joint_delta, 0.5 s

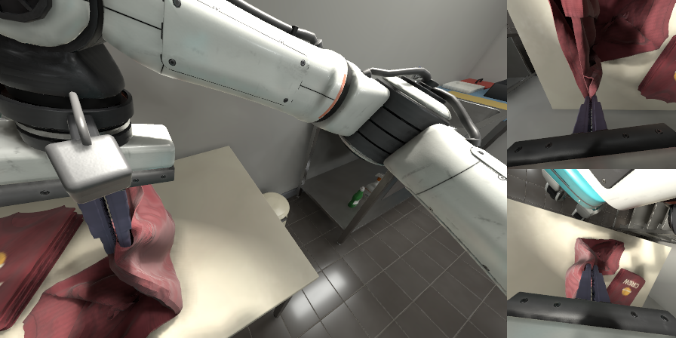R joints 99 -12 -66 91 100 -93 75, 262 189 330, -9 30 -95, -52 80 30, 4. L joints 104 65 -74 120 89 -104 85, 442 307 328, 37 8 -93, -50 85 -13, 4. Torso joints 404. Base. Head 0 42. Camera 154 0 559, 74 0 -67, 0 -100 0

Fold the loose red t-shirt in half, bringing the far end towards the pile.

R497515501511499498509496 L496472498484495505497502 B500500521
